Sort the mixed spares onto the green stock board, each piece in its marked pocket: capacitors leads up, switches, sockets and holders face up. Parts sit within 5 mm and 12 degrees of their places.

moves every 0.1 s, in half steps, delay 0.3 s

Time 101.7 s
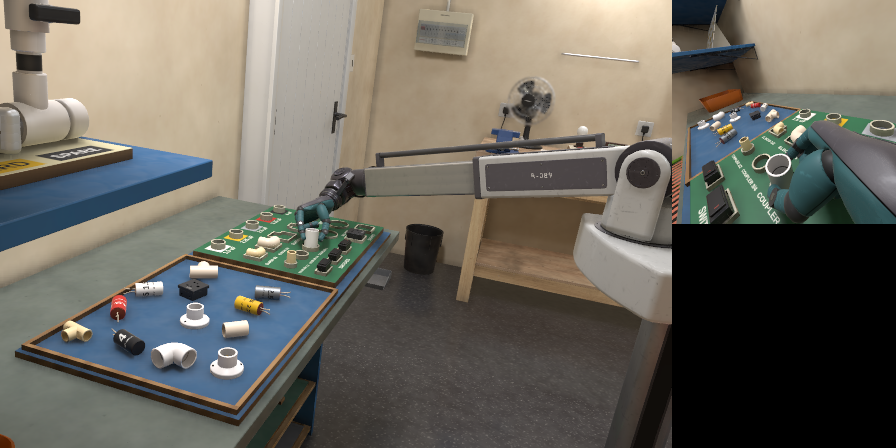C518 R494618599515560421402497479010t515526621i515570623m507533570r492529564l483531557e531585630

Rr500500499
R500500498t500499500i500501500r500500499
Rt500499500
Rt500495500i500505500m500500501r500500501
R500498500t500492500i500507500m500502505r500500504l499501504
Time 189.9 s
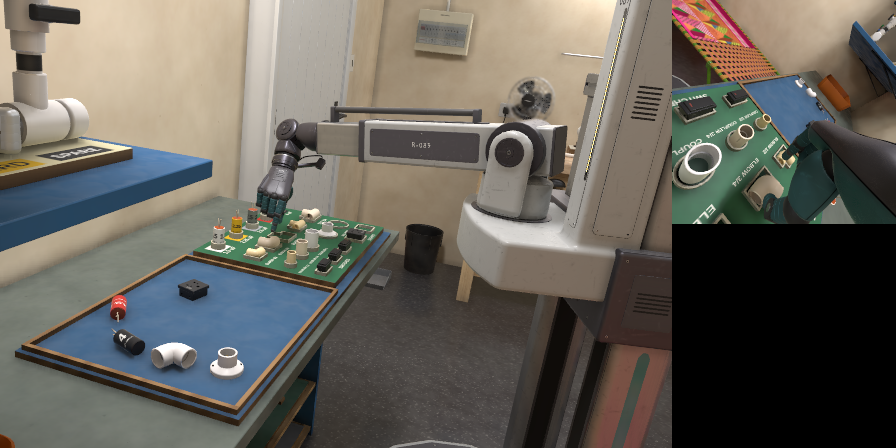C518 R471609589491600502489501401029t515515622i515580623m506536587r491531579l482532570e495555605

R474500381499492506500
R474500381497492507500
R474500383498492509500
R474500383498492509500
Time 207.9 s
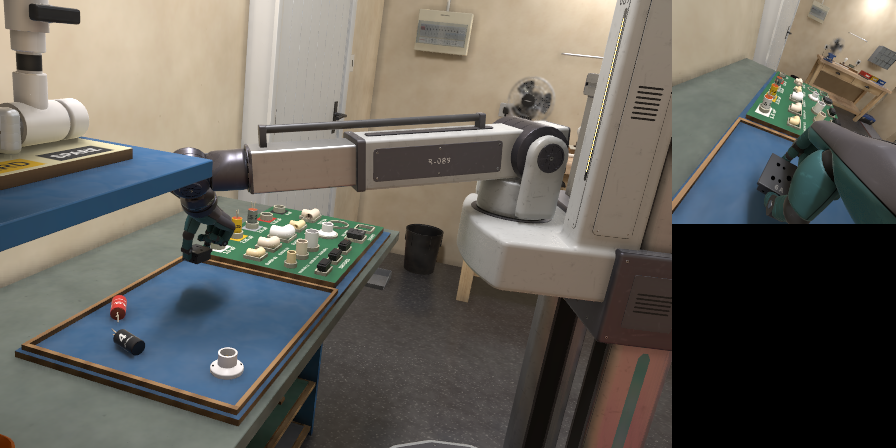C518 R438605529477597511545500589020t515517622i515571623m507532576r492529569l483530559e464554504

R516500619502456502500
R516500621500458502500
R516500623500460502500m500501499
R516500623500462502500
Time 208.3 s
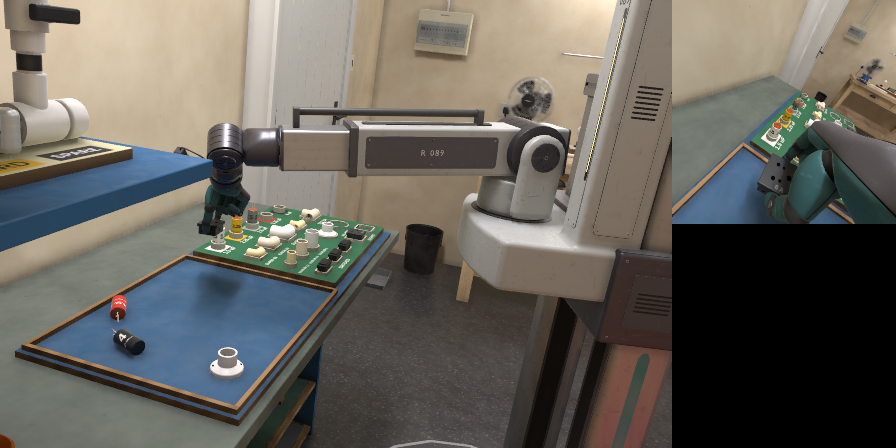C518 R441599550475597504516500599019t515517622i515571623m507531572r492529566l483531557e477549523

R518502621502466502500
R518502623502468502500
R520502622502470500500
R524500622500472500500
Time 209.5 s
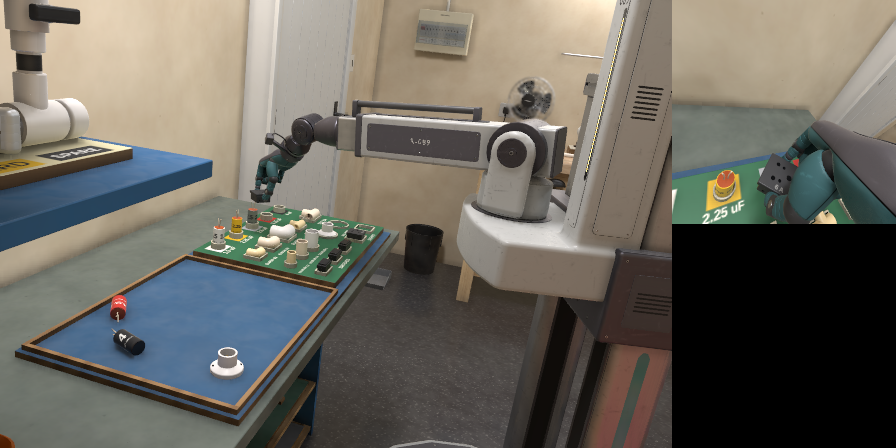C518 R459599622478597486449500586020t515517622i515571623m507532570r492529564l483531557e508549594

R599500566502474500500
R603500557502474500500
R607500546502472498500
R611502535500470498500
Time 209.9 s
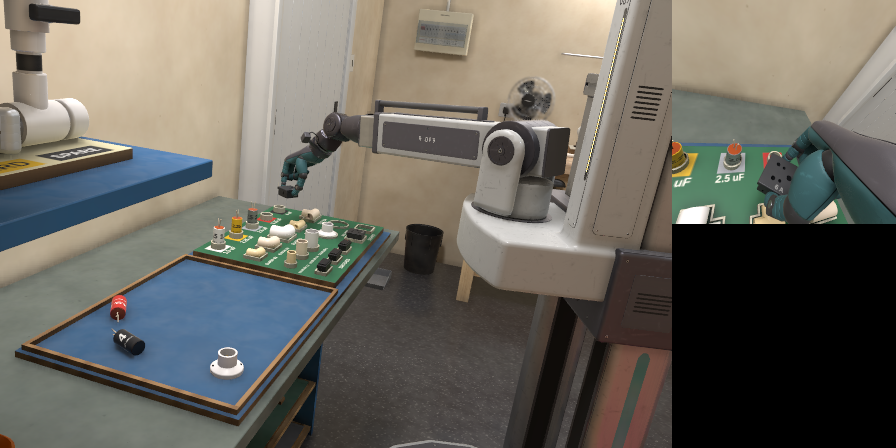C518 R474599638480597483436500577020t515517622i515571623m507532570r492529564l483531557e524549612

R613504522500468498500
R615510512500466498500
R613524502500464498500
R604540498500466498500
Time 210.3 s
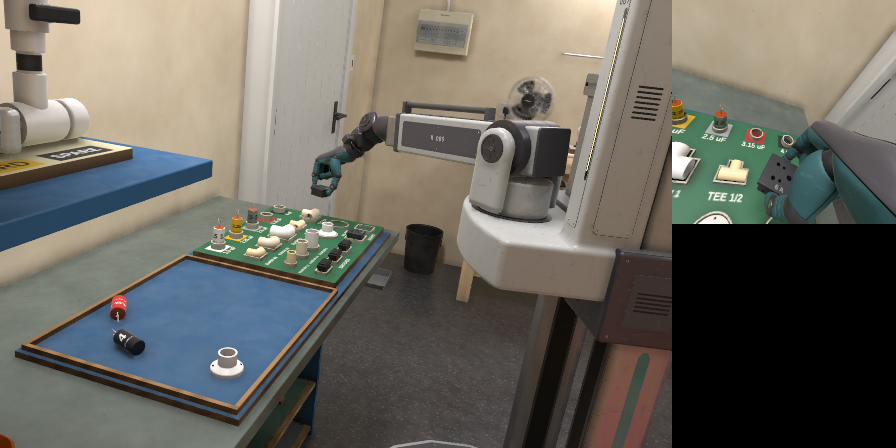C518 R499599650484597480421500561020t515517622i515571623m507532570r492529564l483531557e544549624

R578558493500472498500
R553572489499480496500
R527566491499488496500
R509548496
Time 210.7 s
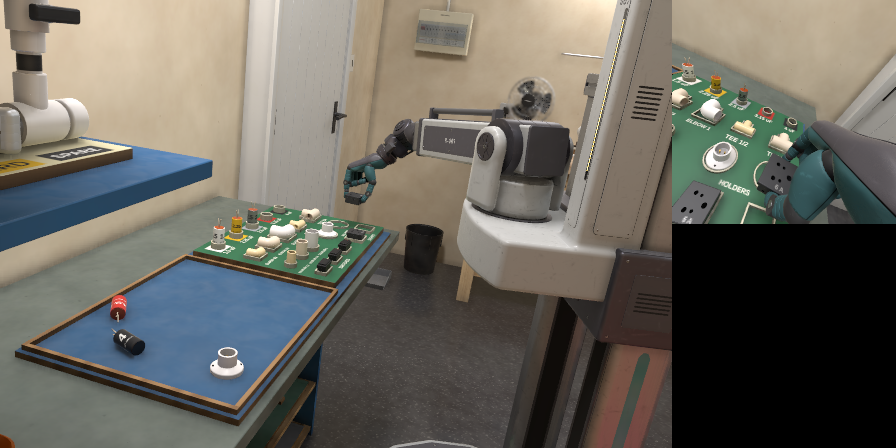C518 R523603651488597477409499541020t515517622i515571623m507532570r492529564l483531557e563553631

R502524498
hold
R498500498
hold
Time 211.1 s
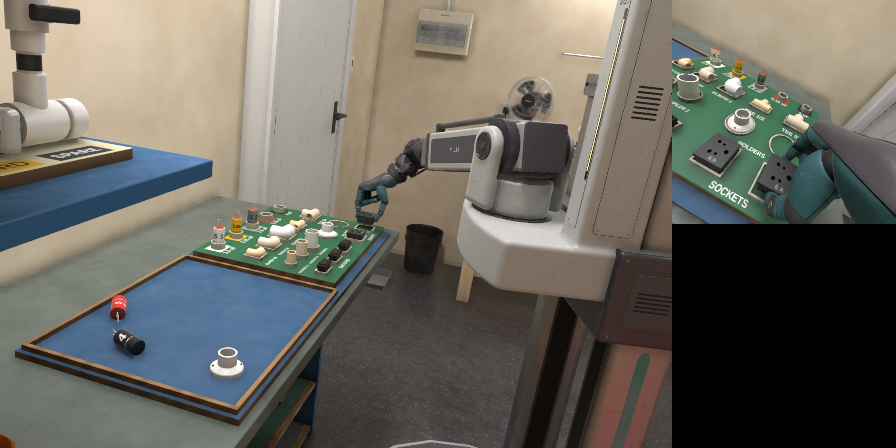C518 R530615650491597476405499531020t515517622i515571623m507532570r492529564l483531557e569563633

hold
hold
R498498498500498500500
R497498496
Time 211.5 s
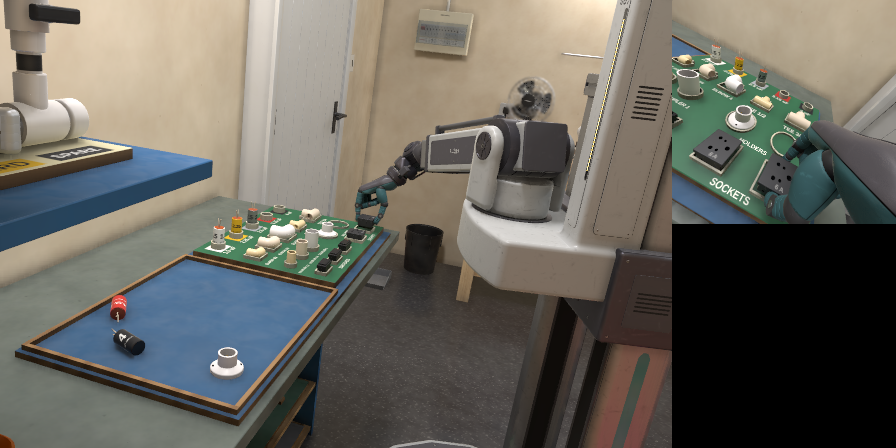C518 R531617650492597476405500531020t515517622i515571623m507532570r492529564l483531557e568564633

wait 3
R498502500
R496508503498500500500
R495510503498498500500
R494510501498498500500
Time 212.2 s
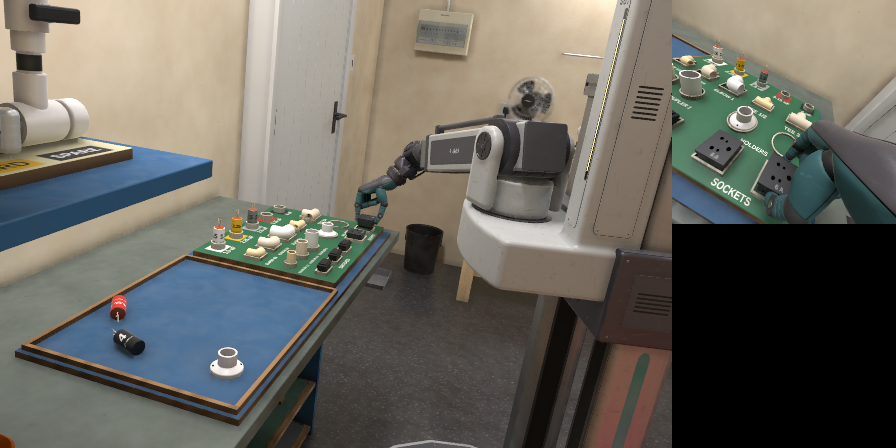C518 R531617649492597476405500531020t515517622i515571623m507532570r492529564l483531557e568563633

R496510501
R498512500
R500512500
R500508498
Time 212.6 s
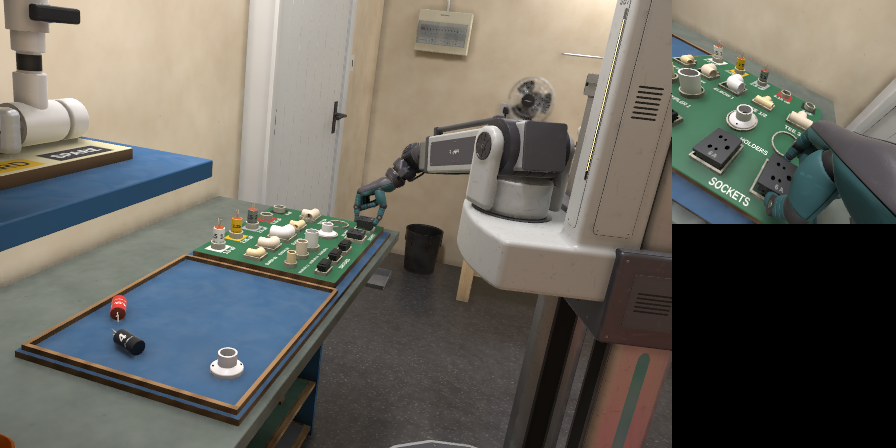C518 R530619650492596474405500530020t515517622i515571623m507532570r492529564l483531557e568565634

hold
hold
R498498500500498500500t500511498i502489499
Rt500505499i501495499r500500499
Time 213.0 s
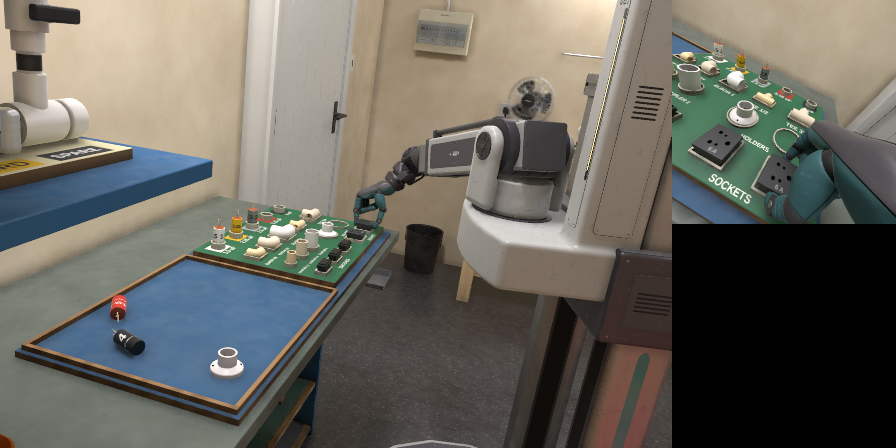C518 R530621650492596474405500530020t515517622i515571623m507532570r492529564l483531557e568567635

R498500500t500499500i500499500r500500501
R498500498i499500500r499500500
Ri499501500r500500499
Rt500499500r500500499
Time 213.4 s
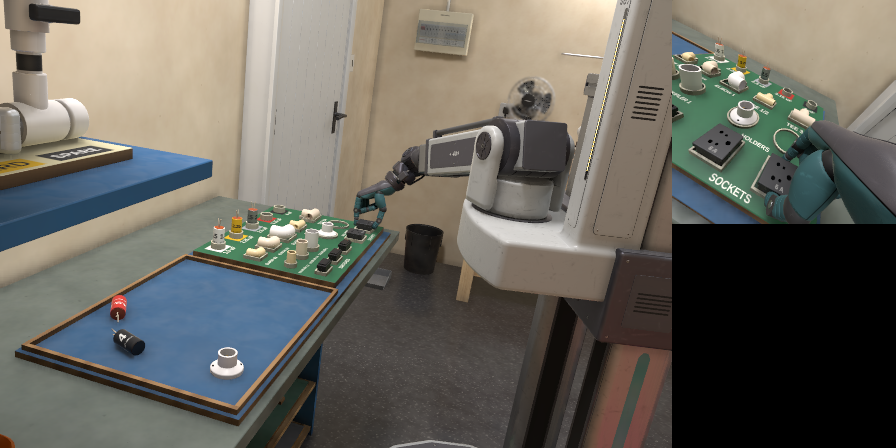C518 R530621650492596474404500529020t514517622i515572623m507532570r492529564l483531557e568567635

Rt500498500i500501500
R498498500t500494500i500507500m500500503r500500502l500500502
R498486500t501493500i501511500m500502506r500500505l500500507
R498468498t501496500m500502510r499502509l500500505
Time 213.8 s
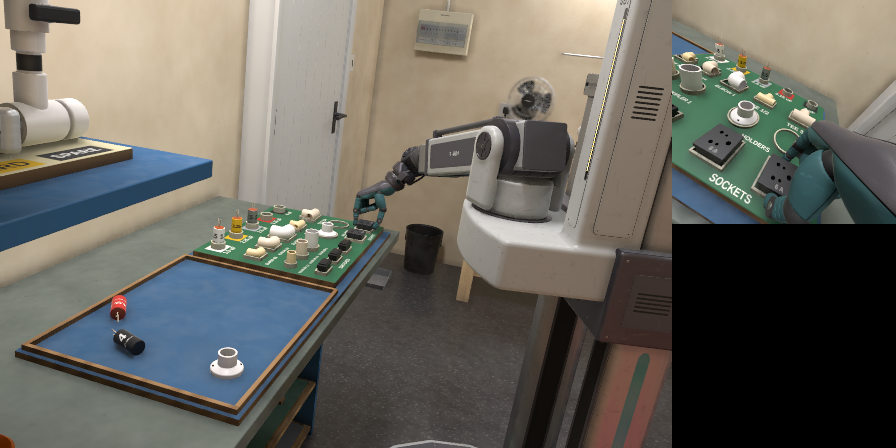C518 R530621650492596474404500529023t514515622i514574623m507533570r492529565l483531557e568567635

R491444498m500501505l500501508
R483424497t500501500m499502509r499502506l499501505
R459416488502496500500m499502507r500501503l500500503
R432422475504492497500m500502507r500501503l500501502
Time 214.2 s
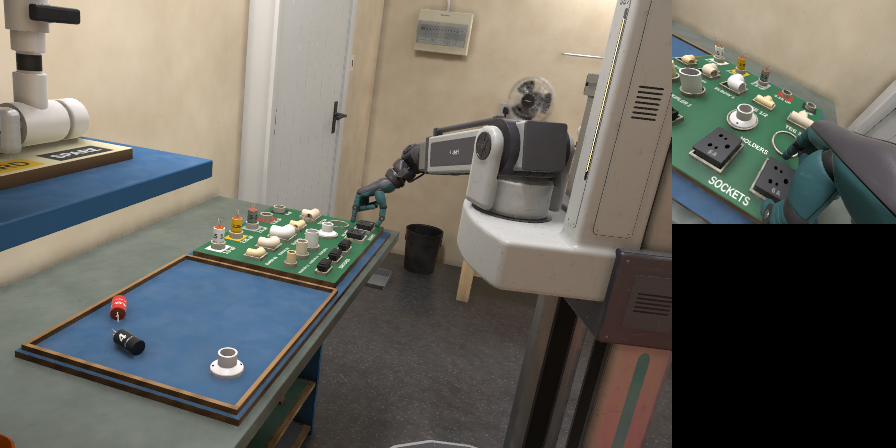C518 R530618650492596474404500529035t515509622i515583623m507534576r492529570l483531562e568564635

R407446462505488497500m500501503l500501504
R393472454506488499500
R388492449504488501500l500500503
R387498445504490501500
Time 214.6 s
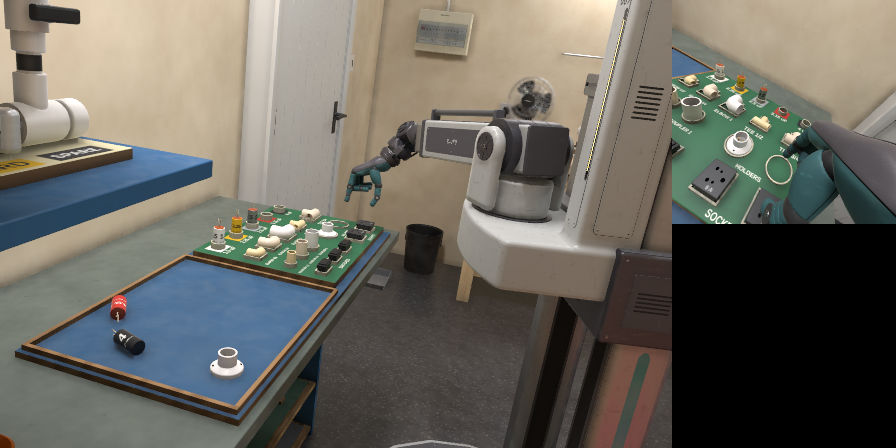C518 R522602647494597476404500526036t515509622i515585623m506536585r491531576l482532566e561551632

R390500440504490501500
R393500436504492501500
R396500429504492501500
R399500422504492501500
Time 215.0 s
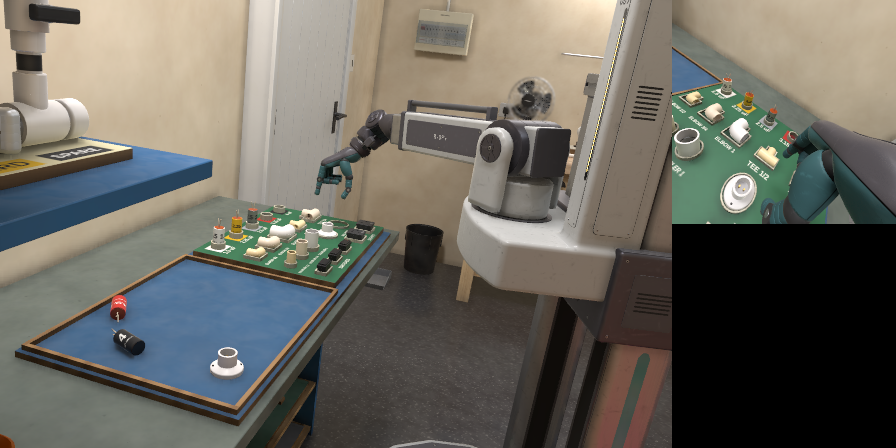C518 R503598639497598479402501519036t515510622i515585623m506536586r491532578l482532570e542548625

R404502417502492502500
R409502414502494502500
R414502409502494502500
R420500406502494502500
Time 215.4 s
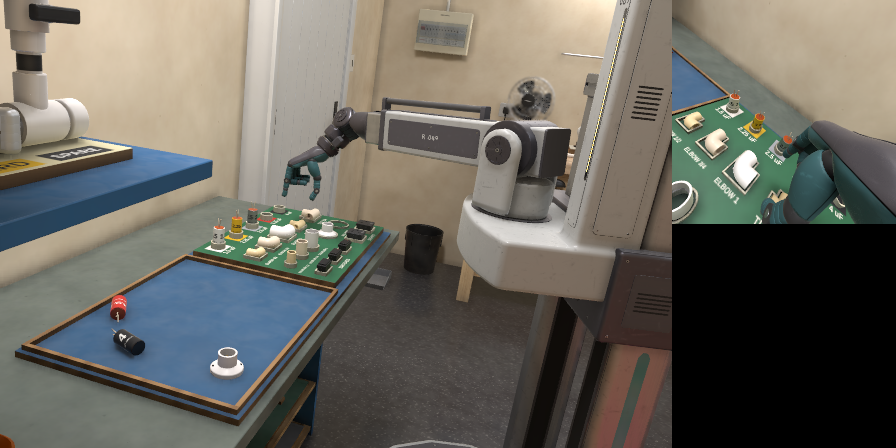C518 R479598623499598482401501512036t515510622i515585623m506536586r491532578l482532570e524547614

R425500401502494502500
R430502396502494502500
R438502392502494502500
R444502391500494502500
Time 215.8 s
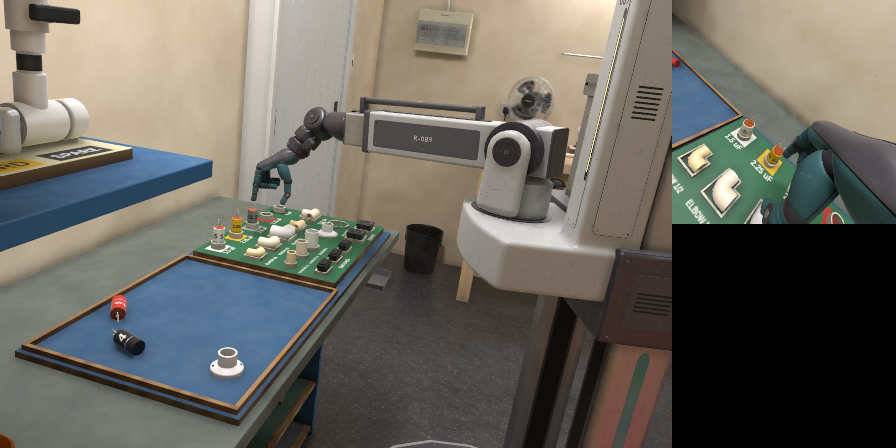C518 R462598604500599484400501507036t515510622i515585623m506536586r491532578l482532570e510547600

R449502388500494502500
R453502385502494500500
R460500382502494500500
R466500382502494502500
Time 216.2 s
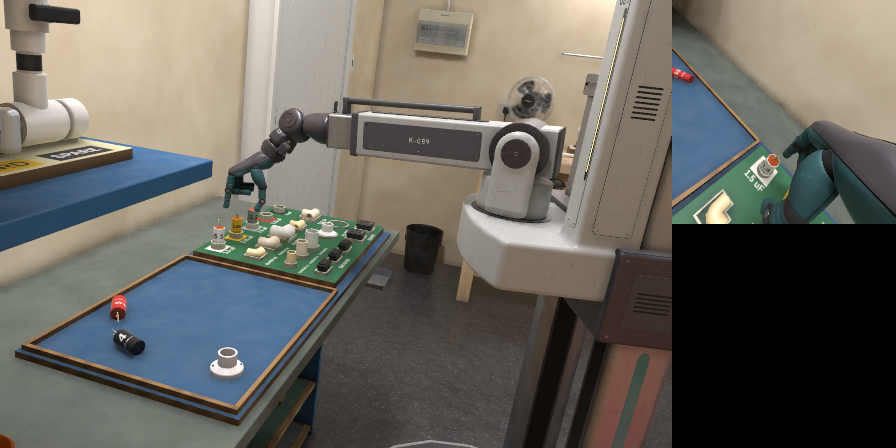C518 R449598582500599486400500503036t515510622i515585623m506536586r491532578l482532570e499547582

R474502381500494502500
R480502380500494502500
R488500378500494500500
R494500379502494500500
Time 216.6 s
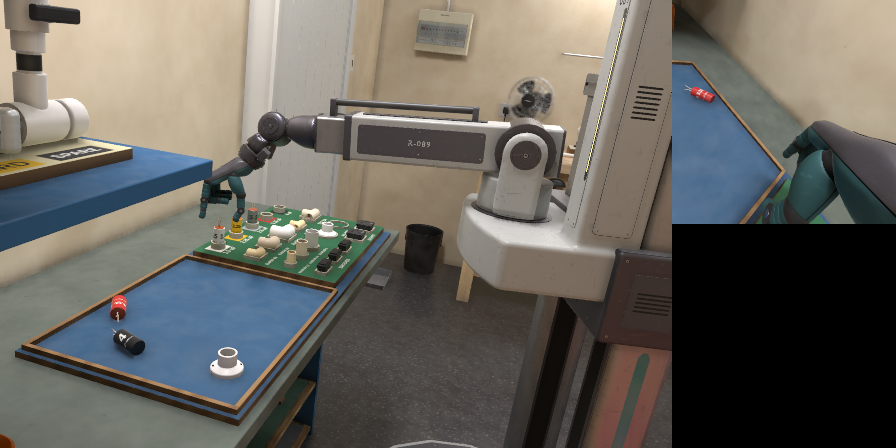C518 R441598561501599488400501499036t515510622i515585623m506536586r491532578l482532570e492547562

R500500378502494500500
R506500378502494502500
R513500381502492502500
R519502382500492500500
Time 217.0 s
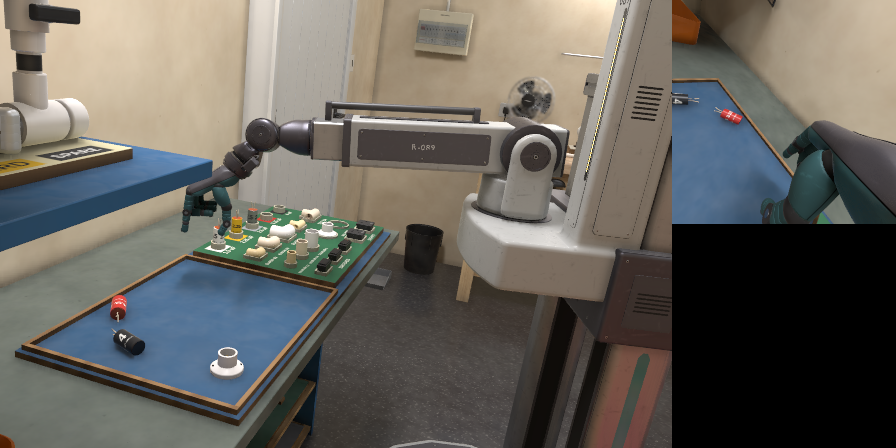C518 R438598533501600491400500495036t515510622i515585623m506536586r491532578l482532570e489547542

R525500383500492500500
R532500385502492500500
R540500386504492499500
R545500389502492500500
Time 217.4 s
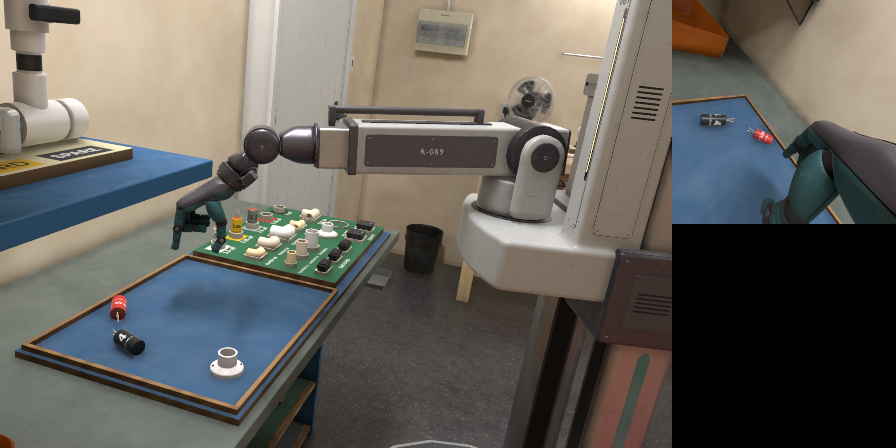C518 R440598507501600493401500490036t515510622i515585623m506536586r491532578l482532570e492547522

R552500392502490502500
R554502404502490502500
R537502440502492500500
R512500479
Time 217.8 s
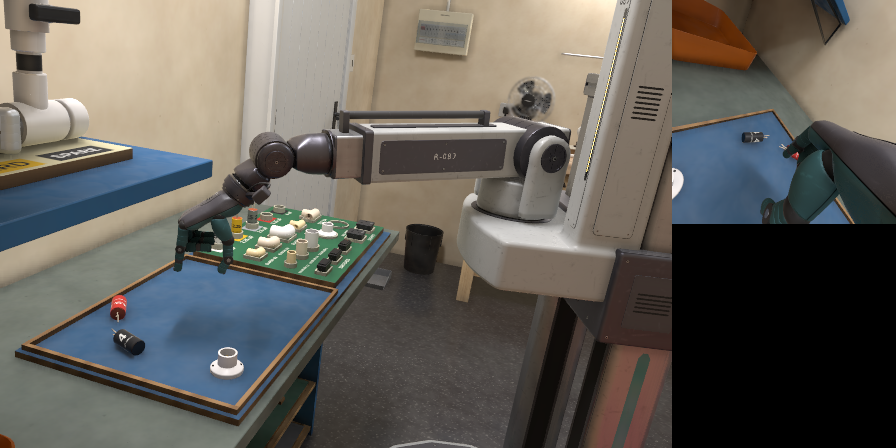C518 R449598483501600496401500485036t515510622i515585623m506536586r491532578l482532570e498546502

hold
hold
hold
hold
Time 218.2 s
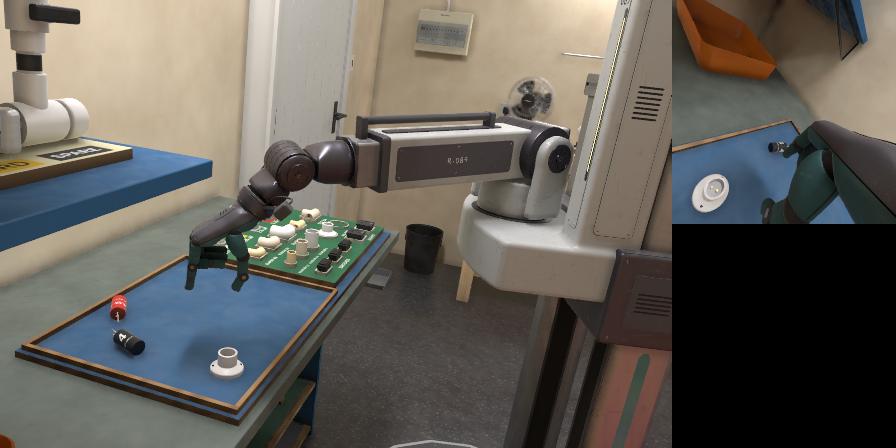C518 R456598469500600498402500480036t515510622i515585623m506536586r491532578l482532570e505547492

R497500505
hold
R499500504
hold
hold
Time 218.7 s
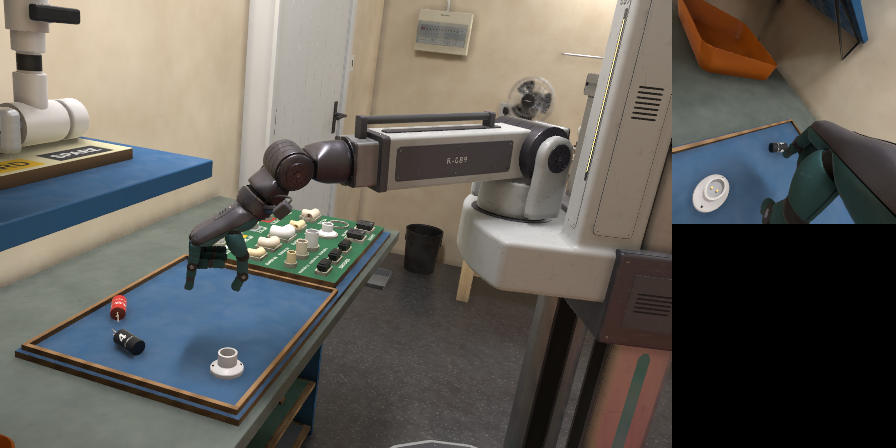C518 R456598469501600498402500479036t515510622i515585623m506536586r491532578l482532570e504546492

hold
R524518465502496500500
R545536430504490501500
R547558431504490501500
R533572459502494500500
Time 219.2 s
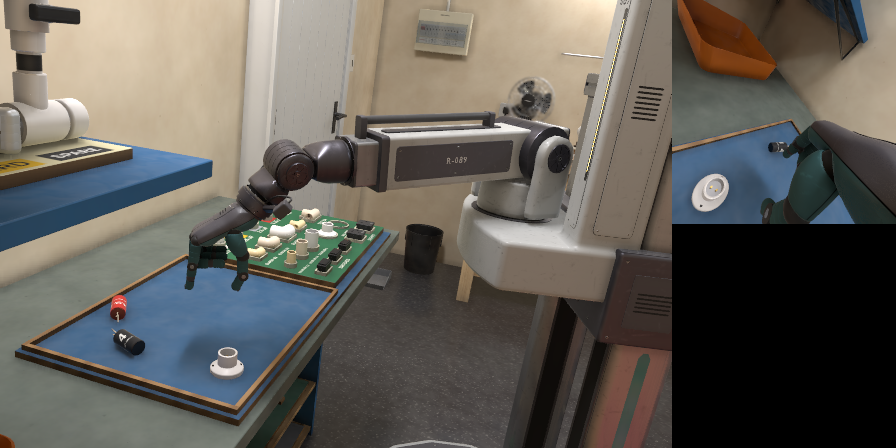C518 R456598470501600498402500479036t515510622i515585623m506536586r491532578l482532570e504546492

R517566484500496500500
R507548496
R502526502
hold
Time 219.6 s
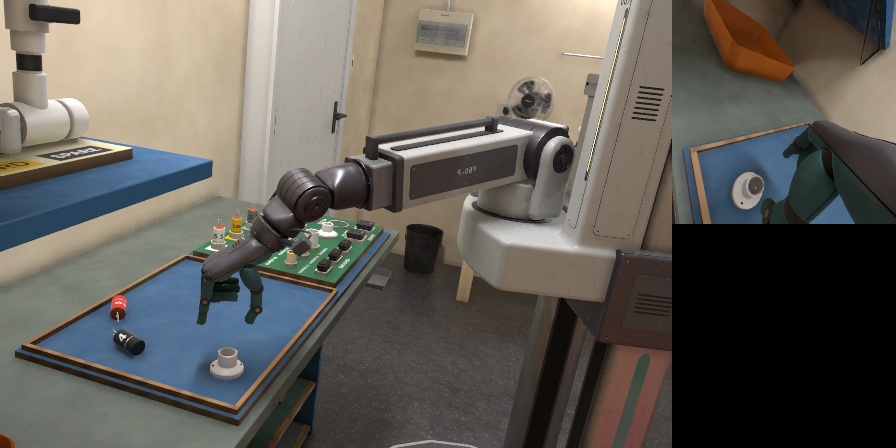C518 R465609458500600501403500474036t515510622i515585623m506536586r491532578l482532570e511555483

hold
hold
R498508502t500503500i500497500
R498516502500502498500t500505500i500495500
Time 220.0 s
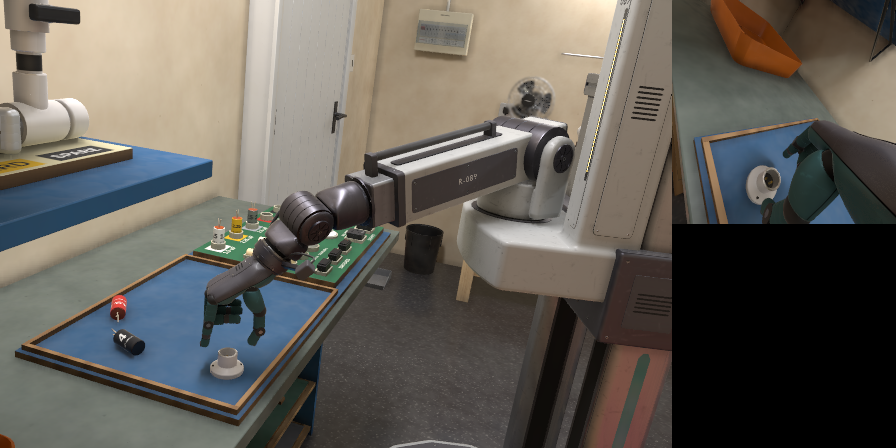C518 R466616457500600500404500473036t515510622i515585623m506536586r491532578l482532570e512561482

R498524502
R498528502
R498526502
R498518502
R498510502t500499500i500496500
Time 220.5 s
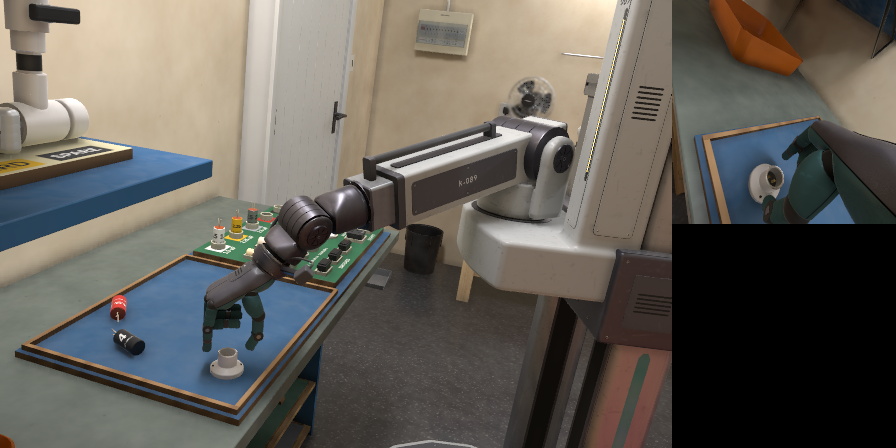C518 R466619457500600500403501474030t515513622i515580623m506536586r491532578l482532570e511563482

Rt500504500i500491500m500499497r500499496l501500498
Rt500499500i499500500m500500501r500500499l500500501
Rt500499500
Rt500499500i500499500m500501502r500500501
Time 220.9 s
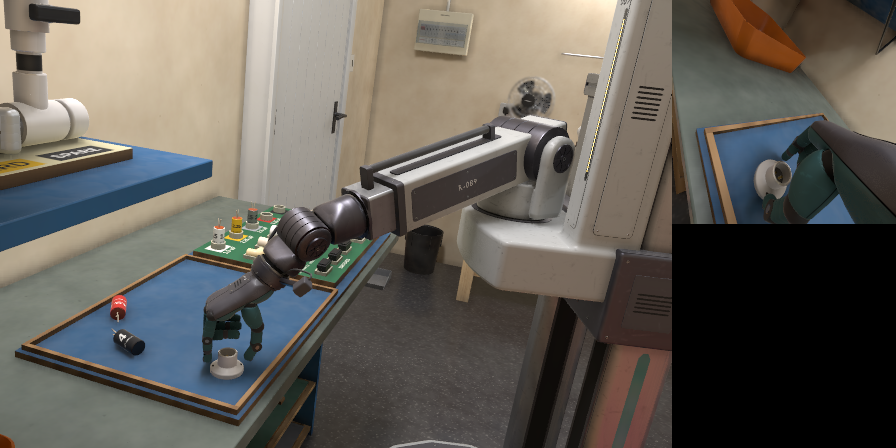C518 R466623457500600500403501474028t515514622i515579623m506536586r491532578l482532570e511566482

Rt500504500i500495500
hold
Rt500505500i500494500
Ri500494500
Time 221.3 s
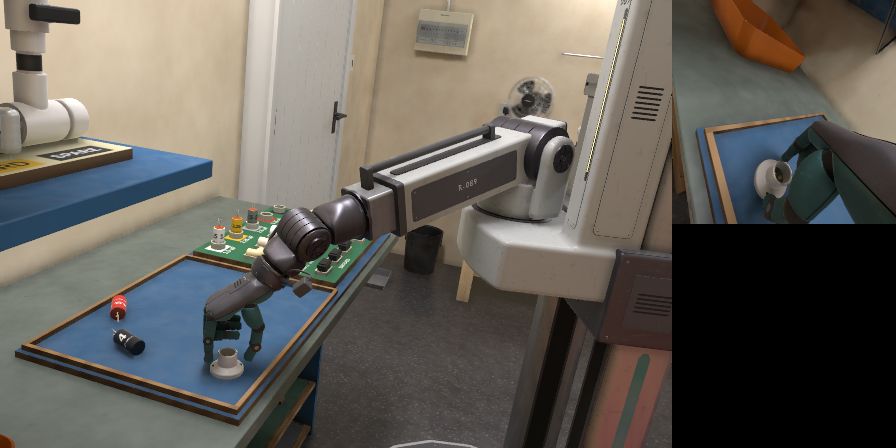C518 R466623457500600500403501474027t515514622i515577623m506536587r491532578l482532570e511566482

Rt500503500i500494500
Rt500504500i501494499
Rt500505500i501494499
Rt500502500i500499500
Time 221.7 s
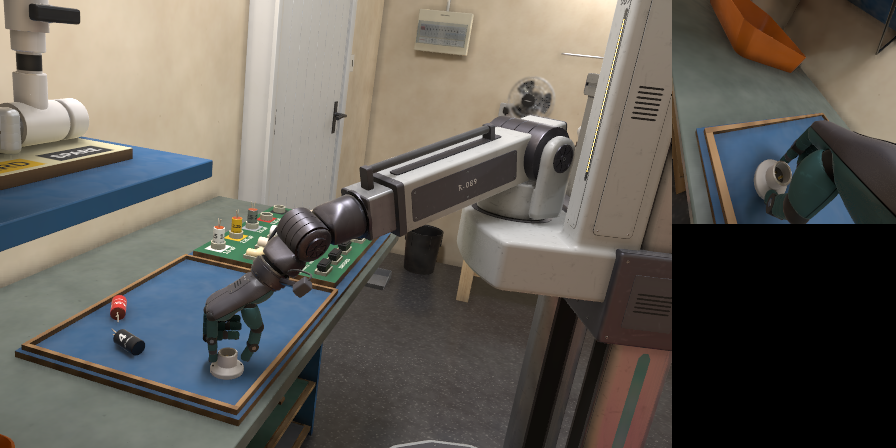C518 R466623457500600500403501474018t515519622i515569623m506536587r491532579l482532571e511566482

Rt500504499i500498500m500500499r500500499l501500500
Rt501509498i501493499m500498496r500499496l501500497
Rt501512497i502488498m500498496l502499496
R498496502m500498496r500499496
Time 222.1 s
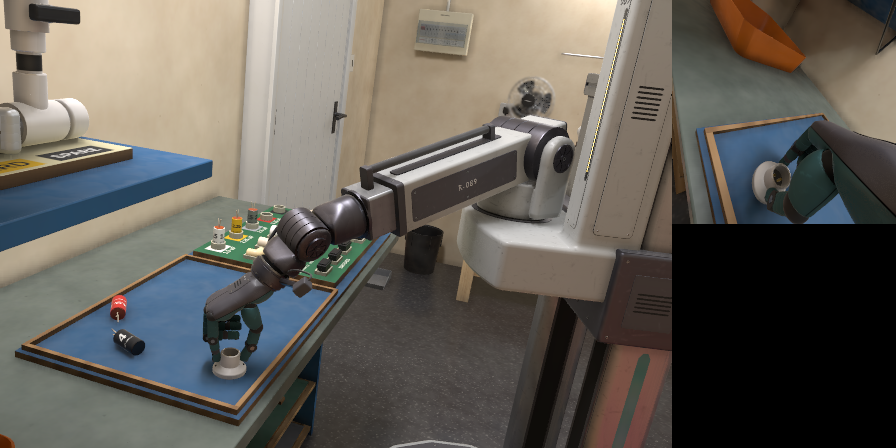C518 R466623457500600500403501474014t515522622i516565623m506536587r491532579l482532571e511566482

R498484502t501514497i502487497m500498496r500499496l502499496
R496468503i501488497m500498496r500499496l501499496
R493444505t501511498i500492499m500499496r500499496l501499496
R488422513500502500500t501507498i500495499m500499496r500499496l501500497
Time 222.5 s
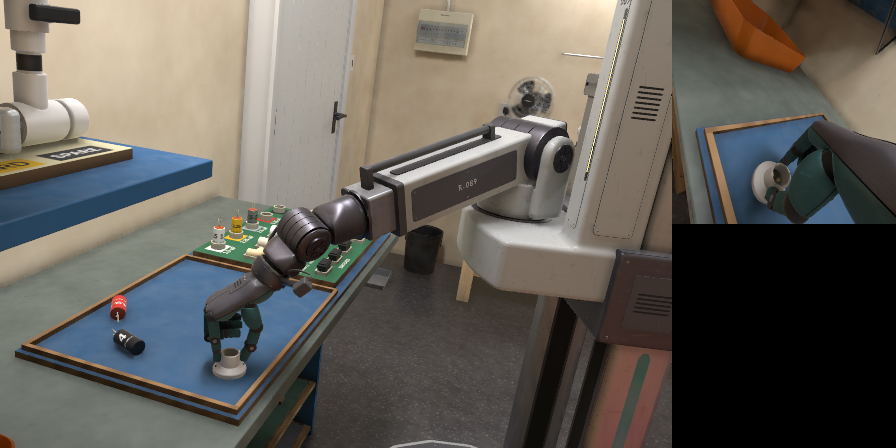C518 R466623457500600500403501474011t515523622i516563622m506535583r492531575l483531567e511566482

R477408529500504500500m500499496r500499496
R465406548500506500500t501508498i501493498m500500497r500500496l500501499
R449428573500510500500t501510498i501492498m500500497l500501499
R441456593500510500500t501511498i501490498m500500497r500500496l500501499
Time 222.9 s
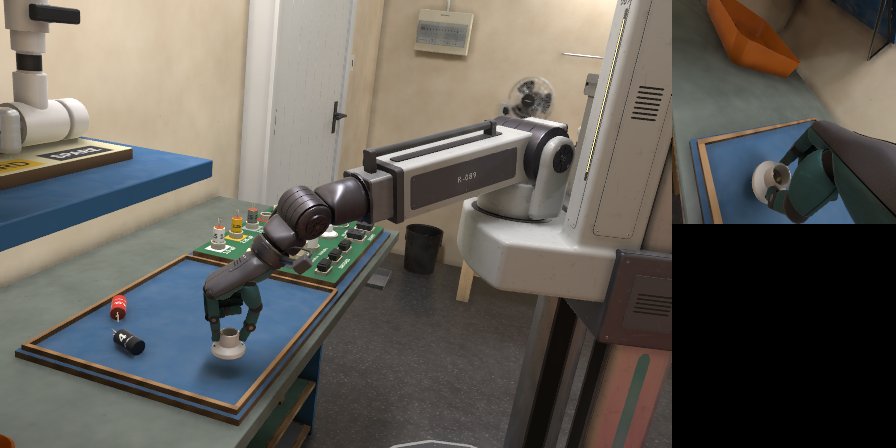C518 R465612458500600500403500475010t515523622i515564623m506533578r492529571l483530562e511557483

R440480606500510500500t501512497i501489498m501500497r500500496l500500498
R441494612500512500500t502513497i502487497m501500497r500500496
R446500617502512502500i502486497m500500497r500500496l501500499
R452500618502510502500i502487497
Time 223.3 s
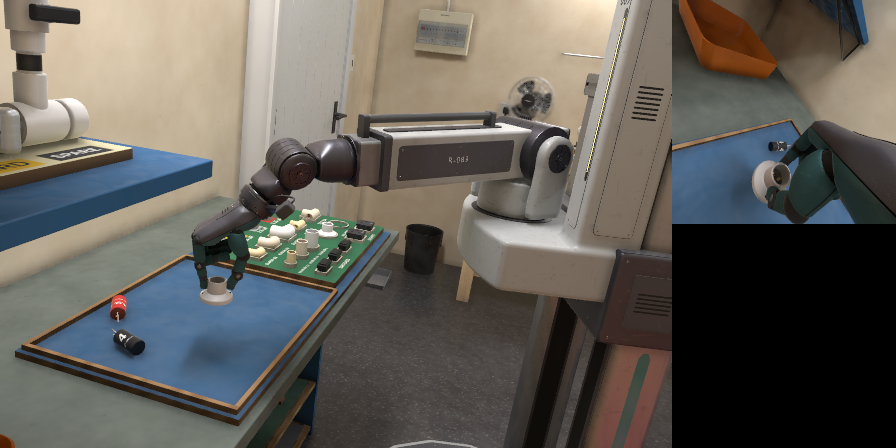C518 R457598469500600500402500479010t515523622i515564622m506533575r492529568l483531560e504545493

R459500620502508500500t501513497l501500500
R466500623500508500500
R472500624500508502500
R478500625502508502500
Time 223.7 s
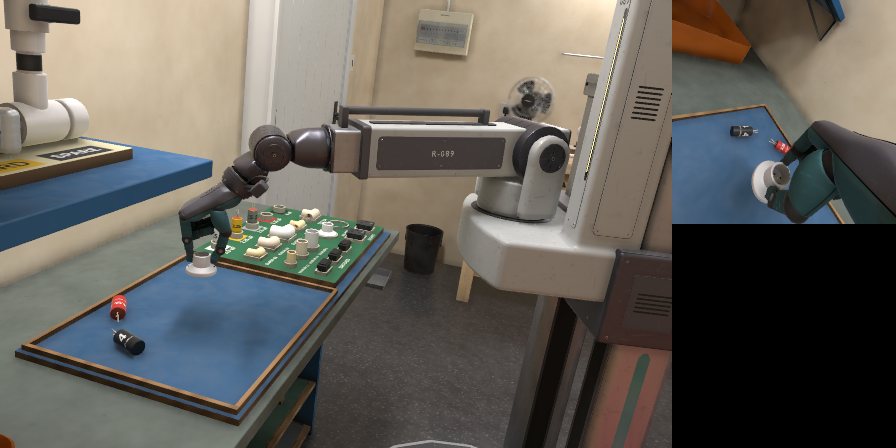C518 R445596495501600500401501488010t516524622i516564622m507533571r492529565l483531557e495544510

R486500625502508500500
R493500626502508500500
R499500627502508500500
R503500626502508500500
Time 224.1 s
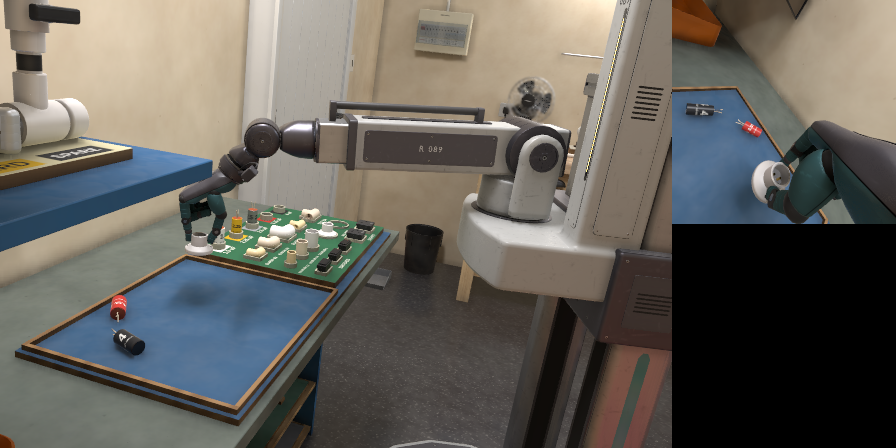C518 R439596521500600500400500493010t515523622i516564622m507533570r492529564l483531557e491544529

R511500624500508500500
R517502625500508502500
R524502622502506500500
R528500621502506500500
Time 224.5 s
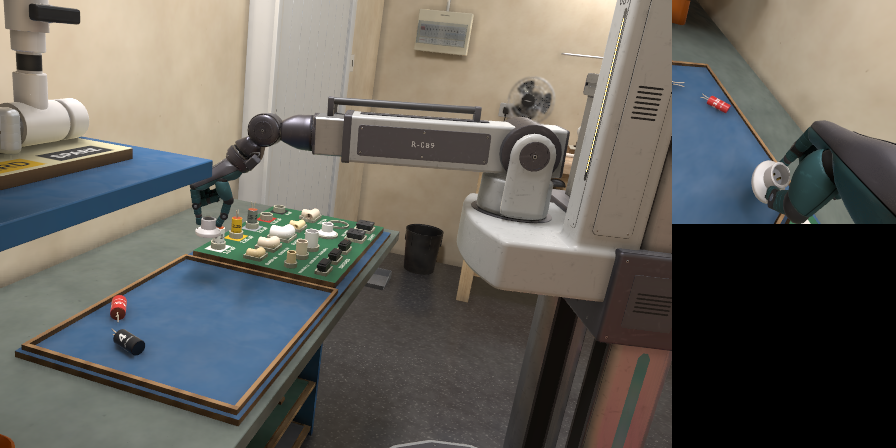C518 R438596543501600500400501498010t515523622i516564622m507533570r492529564l483531557e490544549

R534500618502508500500
R542500618502508500500
R547500615502508500500
R553500612502508500500
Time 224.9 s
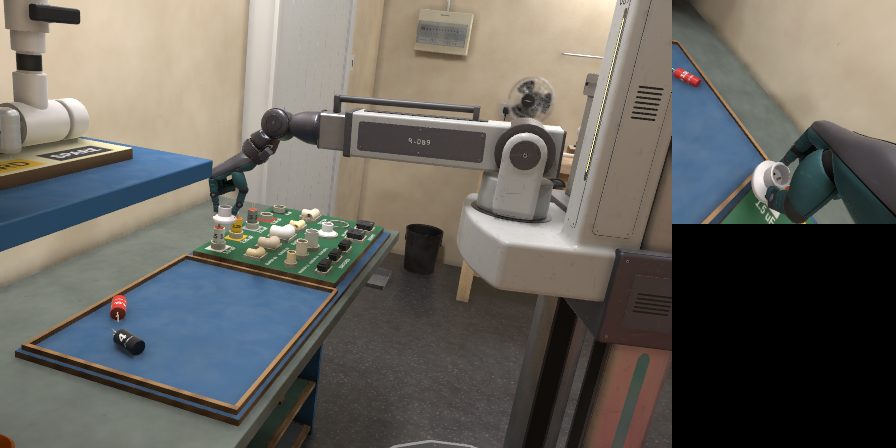C518 R443596572500600500400500503010t515523622i516564622m507533570r492529564l483531557e494545568

R558502609502506498500
R564502606502506498500
R567500603502508500500
R575500597502508500500
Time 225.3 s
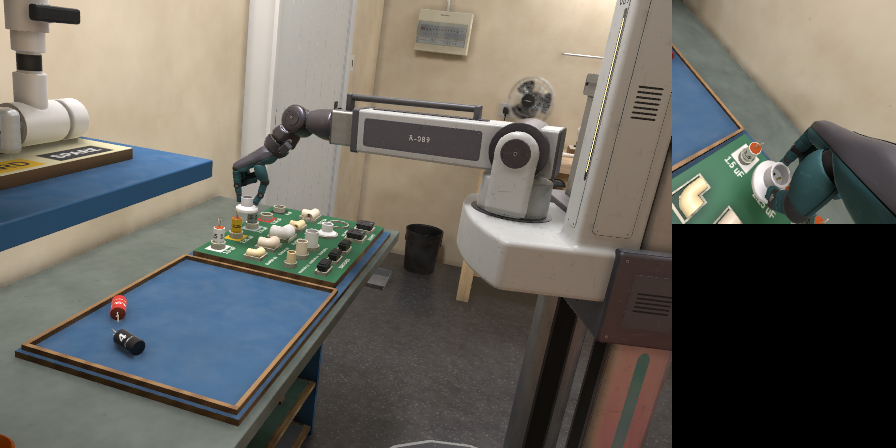C518 R453596596500600500400500508010t515523622i516564622m507533570r492529564l483531557e503545586

R580500592500508498500
R583500589500510498500
R587500587502510498500
R592502582502510498500
